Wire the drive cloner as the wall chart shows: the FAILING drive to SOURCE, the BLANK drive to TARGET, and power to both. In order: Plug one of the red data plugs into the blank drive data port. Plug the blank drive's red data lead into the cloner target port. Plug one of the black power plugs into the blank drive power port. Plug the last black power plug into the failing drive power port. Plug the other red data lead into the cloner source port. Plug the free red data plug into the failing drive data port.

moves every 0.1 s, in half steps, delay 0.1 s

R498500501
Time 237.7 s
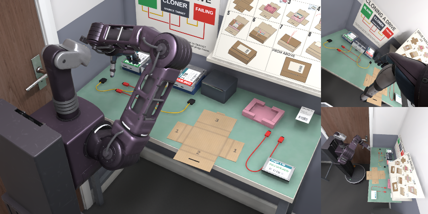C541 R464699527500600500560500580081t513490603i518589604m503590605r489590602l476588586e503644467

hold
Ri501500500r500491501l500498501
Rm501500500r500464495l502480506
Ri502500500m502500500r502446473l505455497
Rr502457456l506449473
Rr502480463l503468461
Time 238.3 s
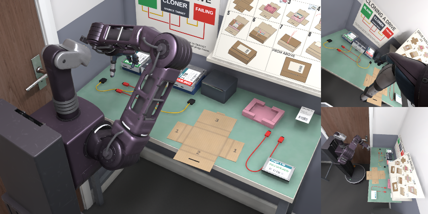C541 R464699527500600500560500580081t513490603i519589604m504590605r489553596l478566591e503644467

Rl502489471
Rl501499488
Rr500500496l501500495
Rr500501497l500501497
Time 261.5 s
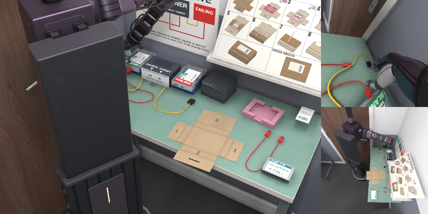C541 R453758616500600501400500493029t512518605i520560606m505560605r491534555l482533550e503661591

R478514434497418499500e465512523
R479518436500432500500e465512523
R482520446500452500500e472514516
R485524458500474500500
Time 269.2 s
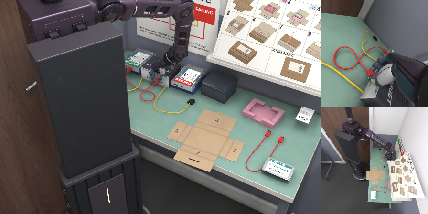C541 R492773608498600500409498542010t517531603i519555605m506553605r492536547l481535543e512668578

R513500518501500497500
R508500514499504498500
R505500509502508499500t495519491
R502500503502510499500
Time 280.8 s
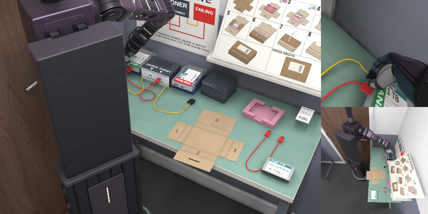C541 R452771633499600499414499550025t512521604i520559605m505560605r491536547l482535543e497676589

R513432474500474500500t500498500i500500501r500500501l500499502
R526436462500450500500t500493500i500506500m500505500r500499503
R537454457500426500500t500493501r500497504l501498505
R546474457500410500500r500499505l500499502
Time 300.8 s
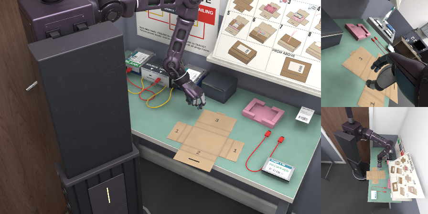C541 R532762547500600500587500451030t513518604i520560605m505561606r492534556l482533550e520656572

R521502481
hold
hold
hold
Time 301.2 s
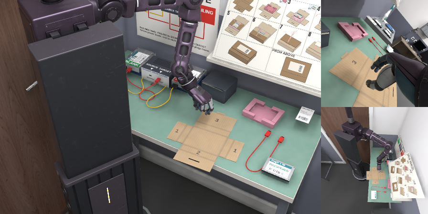C541 R536763544500600500587500451030t513518604i520560605m505561606r492534556l482533550e520656572

hold
hold
R497500502
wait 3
B497499499
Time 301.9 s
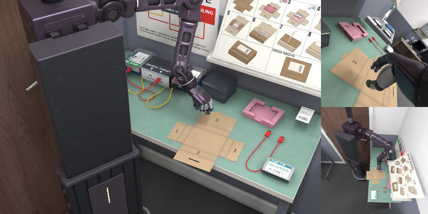C541 R536763544500600500587500451030t513518604i520560605m505561606r492534556l482533550e520656572

B488496495
B474491490
B461487485
R507502489501500502500 B452484481
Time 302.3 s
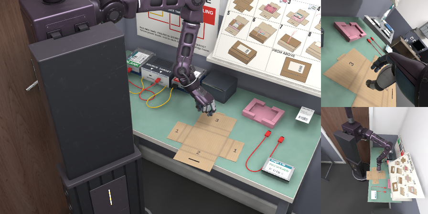C541 R540762540501600499587499450030t513518604i520560605m505561606r492534556l482533550e525656567

B446483478
B445482478
B446482479
B451484481
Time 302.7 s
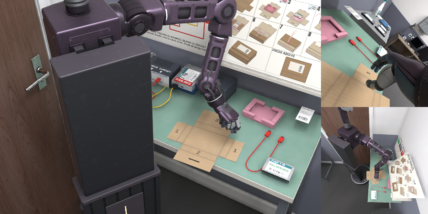C541 R561763516500600500583500445030t513518604i520560605m505561606r492534556l482533550e546656545

R498498504 B461487484
B472491489
B485495494
hold
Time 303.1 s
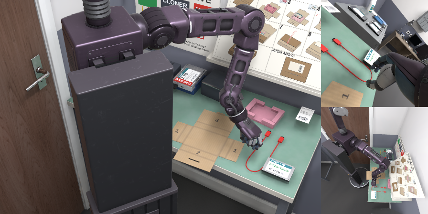C541 R576763497500600500581500441030t513518604i520560605m505561606r492534556l482533550e562656527

hold
hold
hold
R501500495
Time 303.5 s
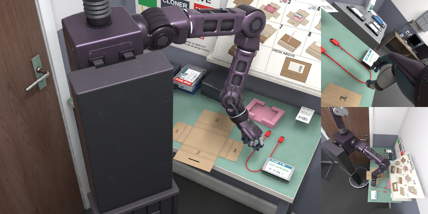C541 R575763497500600500580500441030t513518604i520560605m505561606r492534556l482533550e563656526

hold
hold
hold
R508504514
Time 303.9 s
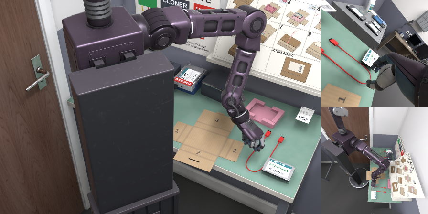C541 R576763496500600500580500441030t513518604i520560605m505561606r492534556l482533550e563656526

R521508527
R533514545
R541516557
R547520568
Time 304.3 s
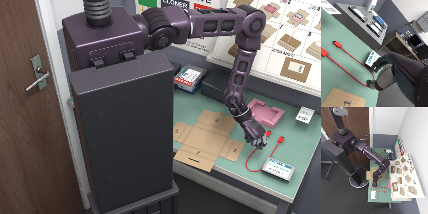C541 R581765502500600500580500441030t513518604i520560605m505561606r492534556l482533550e563657527

R549520571
R544518567
R537514559
R527510547
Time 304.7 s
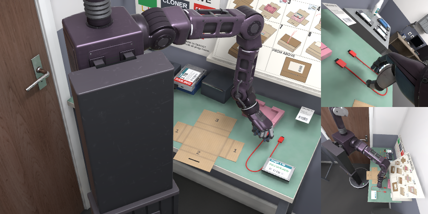C541 R590769515500600500580500440030t513518604i520560605m505561606r492534556l482533550e562660528

R519506533
R508502518
hold
hold
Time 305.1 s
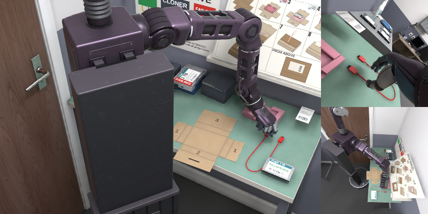C541 R594770521500600500580500441030t513518604i520560605m505561606r492534556l482533550e561661529

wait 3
R499498498
hold
R499498498
hold
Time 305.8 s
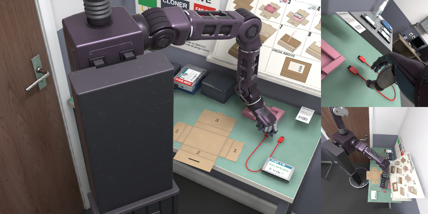C541 R594770521500600500580500441030t513518604i520560605m505561606r492534556l482533550e561661529

hold
R501508506
R504518514
R509530523500498500500
R514536529
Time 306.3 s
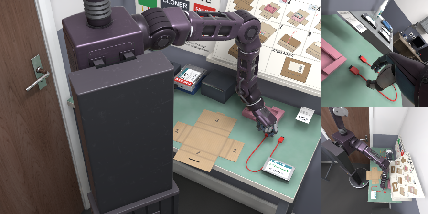C541 R595772523500600500580500441030t513518604i520560605m505561606r492534556l482533550e560665529

R517538529
R515534526502500499500
R511526519
R508518514
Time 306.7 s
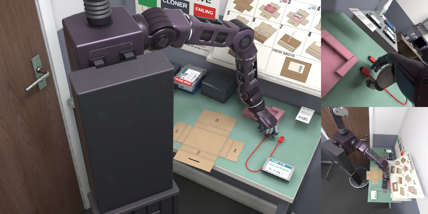C541 R598780528500600500581500441030t513518604i520560605m505561606r492534556l482533550e556675530

hold
hold
Rm501500500
Rt500505501i500495501m501494500
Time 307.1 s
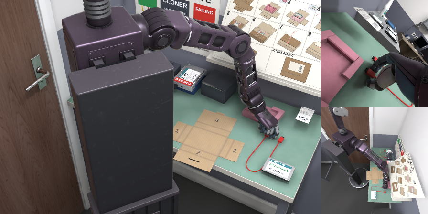C541 R599781529500600500581500441030t513518604i520560605m505560605r492534556l482533550e555676530

R498500501t500511501i500489501m500489500
Rt500511500i500490500
Rt500508498i499493498m500495498r500500499
Rt501516494i498490496m500492496r500500497l500500498
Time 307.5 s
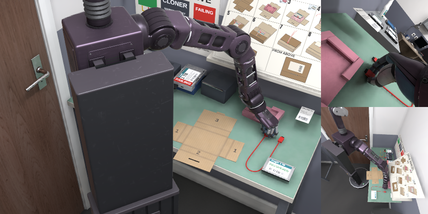C541 R600781529500600500581500441014t513526605i520553606m505552606r492534556l482533550e555676530

Rt502521492i498488496m499489495
Rt502521492
Rr500500498l501500498
Rr500500498
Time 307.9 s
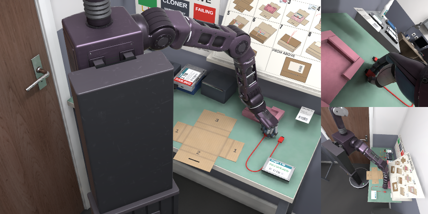C541 R600781529500600500581500441011t513527604i520551605m504550605r492533552l482533547e555677530

Rr500500498l501500498
hold
Rr500500498l500500498
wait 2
R488490488t502519493i499491497r500501498l500501499
R478478478
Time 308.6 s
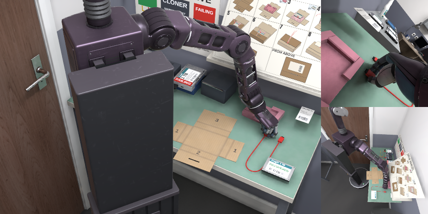C541 R599781529500600500581500441011t513528604i520551606m504551605r492533549l482534544e555676530

R462466467
R446458460
R425450458501500502500
R412444464503500505500t502518493m501491496r499501499l500501499
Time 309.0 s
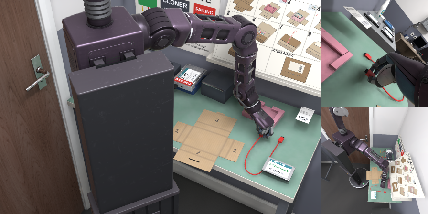C541 R590774522500600501581500441011t513527604i520551606m504550605r492534548l482534544e560664530

R401442474506502510500
R399442485509502516500
R400444499511502519500
R401444509514502520500r500501499
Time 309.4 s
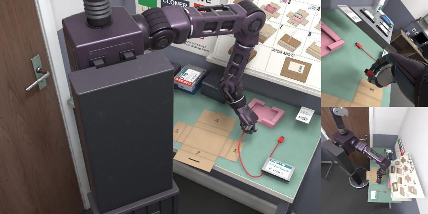C541 R573764519493600506580509441011t513528604i520551605m506551605r491535547l482535543e563654528

R405444521515502521500i498492497
R409444530515502521500t501517494
R412444540516500523500r500501500
R413444546516500523500e507458477
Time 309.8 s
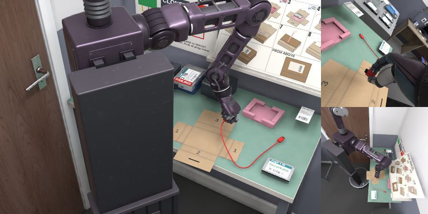C541 R552751525478596517577528442011t513527604i520551605m506551605r491536547l482535543e565641524

R417446553515502521500t502518493e506468478
R418446557515502521500
R423448562514500520500
R424448568514500520500t502519493m498490495
